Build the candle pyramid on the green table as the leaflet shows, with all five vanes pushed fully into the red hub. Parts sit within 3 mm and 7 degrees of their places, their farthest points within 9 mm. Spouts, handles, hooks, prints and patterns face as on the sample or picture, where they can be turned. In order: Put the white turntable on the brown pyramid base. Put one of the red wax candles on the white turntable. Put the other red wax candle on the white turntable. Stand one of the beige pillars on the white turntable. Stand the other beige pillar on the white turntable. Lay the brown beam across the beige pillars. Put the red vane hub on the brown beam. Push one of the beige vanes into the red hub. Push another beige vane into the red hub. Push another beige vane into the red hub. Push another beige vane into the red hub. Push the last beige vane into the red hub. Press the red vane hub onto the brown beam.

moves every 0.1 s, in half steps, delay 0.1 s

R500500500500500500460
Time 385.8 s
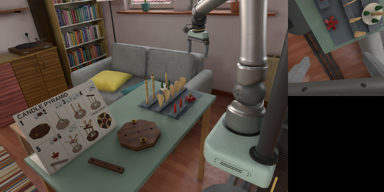C529 R569593527501600503445498583110e592506442

R496500502500504502460
R489502507500510504460
R477506514499522510460
R462510523499536514468
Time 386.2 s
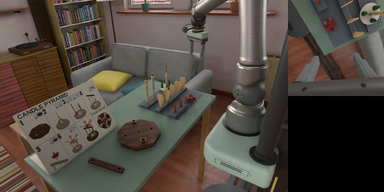C529 R567593528498600503450497586055e591507443

R454512528501544518500
R449512532500548520500
R449510532500550520500
R447510534500550522500
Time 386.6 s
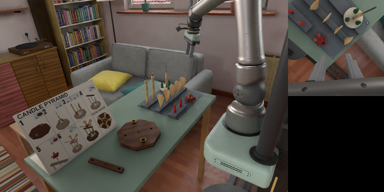C529 R557596534486599505482492598038e589508448

R449510532500550522500
R451510532500550520500
R449512534500548520500
R449510534500548522500
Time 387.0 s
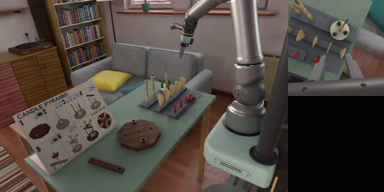C529 R546598542474596513522492597038e587509453

R453508532500546520500
R457508531501544518500
R466508525499534514500
R479504514499522510500
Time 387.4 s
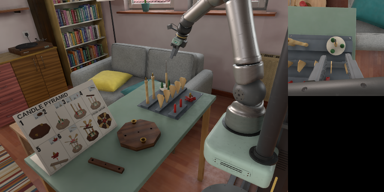C529 R536600549467591523554498584038e583511456

R489502507502512506500
hold
R500500500500500500500
hold
hold
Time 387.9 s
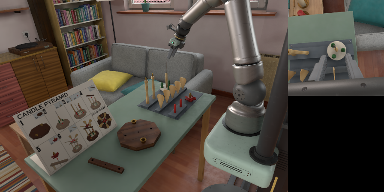C529 R534601550466590526560500580038e582511457

R498504502
R496512504
R489528507
R483544511
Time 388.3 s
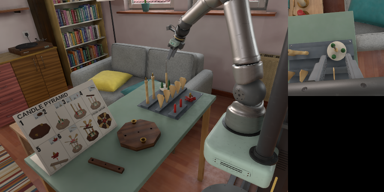C529 R533602551466590526560500580038e582512458

R477556514
R475560514
R477554514500498500500
R483544513
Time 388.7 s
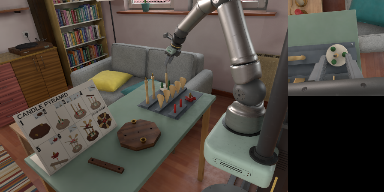C529 R528615554466590526560500580038e578516465

R489532509
R494520504
R496510502
hold
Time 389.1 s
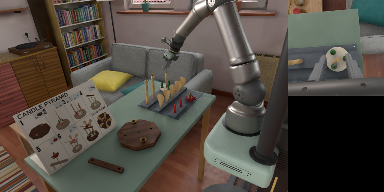C529 R526621555465590525560500580038e575519470

hold
R500498500500500500462
hold
R500500500
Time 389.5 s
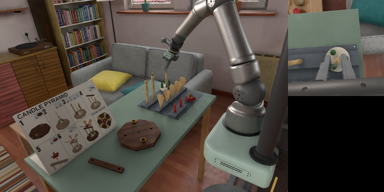C529 R525621556465590525560500580006e575519470

hold
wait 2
R500492500
R500482500
R500464500
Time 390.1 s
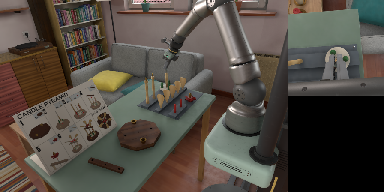C529 R525620555466590525560500580003e575519470

R500448500
R500428500500498500500
R500416500500496500500
R500404500500494500500
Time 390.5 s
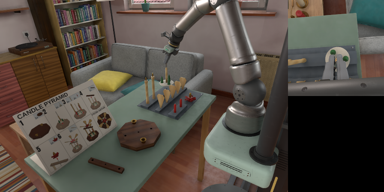C529 R525609555465590525559500581003e577516466

R498398498500492500500
R497402492500492500500
R493412483502492502500
R486430469502492500500
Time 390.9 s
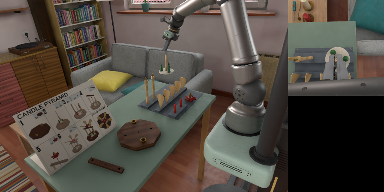C529 R525588555464591523555500584003e579513460

R480444452500492500500
R471462433500492500500
R468478421500492500500
R463490409500492500500
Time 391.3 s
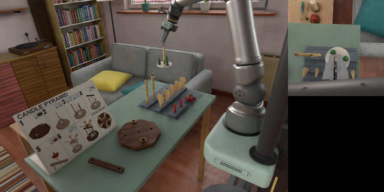C529 R521575544463590522550500587003e582510451

R462496403498492500500
R462498401498492500500
R460500400500492500500
R460500400500492500500
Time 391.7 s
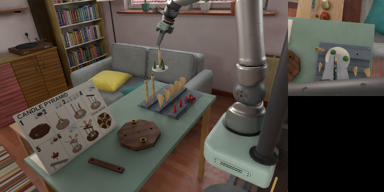C529 R513574524462590519544500590003e587506439

R460500400500490500500
R460500400500490500500
R460500400498492500500
R460500400498492500500
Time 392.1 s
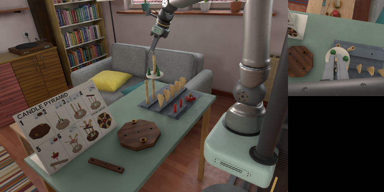C529 R504574502460590517538500592003e591505430

R460500400500492500500
R462504403500492500500
R463512407500492500500
R467526415500492500500
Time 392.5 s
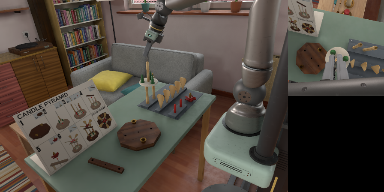C529 R495574480460590514533500594003e595505425

R468540419498492500500
R470554427498492500500
R473568434500492500500
R477578440500492500500
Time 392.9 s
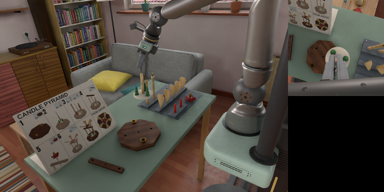C529 R488583462459590511527500596003e593505425

R479584442500492500500
R478584446500492500500
R482580450500492500500
R487568465498494500500
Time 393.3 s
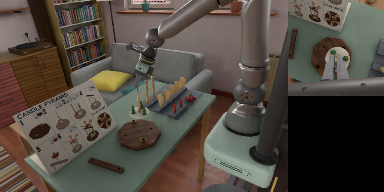C529 R482601449458590510521500598003e585505428

R494554479
R499534492
R500518498
R500508500
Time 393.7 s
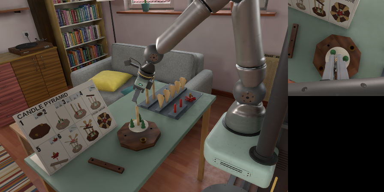C529 R480613444458590508519500598003e578507432

hold
hold
hold
R500500500
R500502500
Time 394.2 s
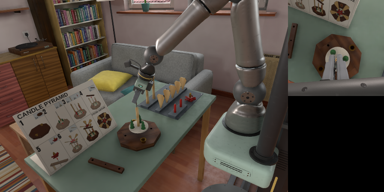C529 R480614444458590508519500598003e577507432

R498504498500498500500
R496506498
R496508498
R496508498
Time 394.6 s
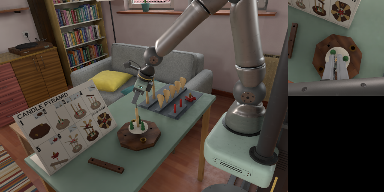C529 R480615443458590507518501598003e576507432

R498510498
R500514500
R500516500
R500514500
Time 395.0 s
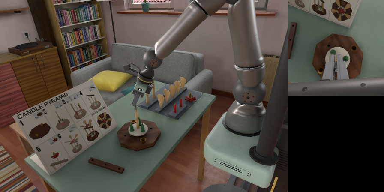C529 R480618443458590507518501598003e574508433

R500510500
R500508500
hold
hold
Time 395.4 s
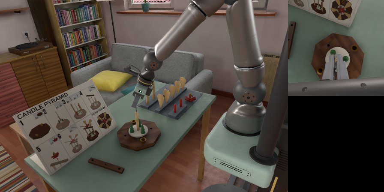C529 R479620443458590507518500598003e573508434

R500506500500500498522
hold
hold
R500498502
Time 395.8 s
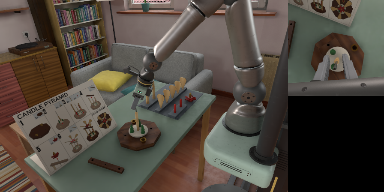C529 R479621443459591507518500598025e572508434

hold
hold
hold
R504490498
R512476497
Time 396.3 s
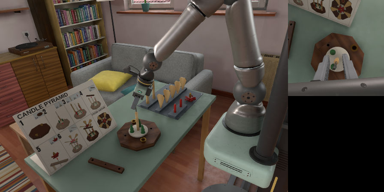C529 R479620443459591507518500598025e572508434

R522456496
R527440494
R531434494
R527438494
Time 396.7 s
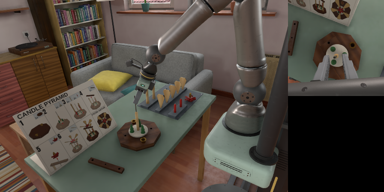C529 R484611442459591508518500598025e581506430

R520456498
R512474499
R504488498
hold
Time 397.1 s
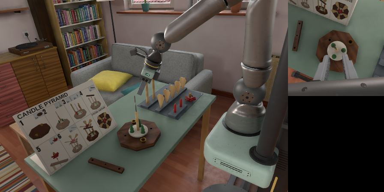C529 R488601441459591507518500598025e591505424

R500502500
hold
hold
hold
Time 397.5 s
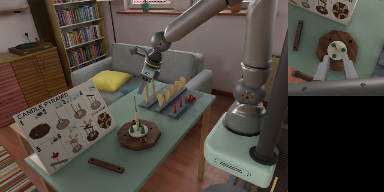C529 R488601441459591507518500598025e591505424

B500497500
B500489500
B500478500
B500466500
B500456500
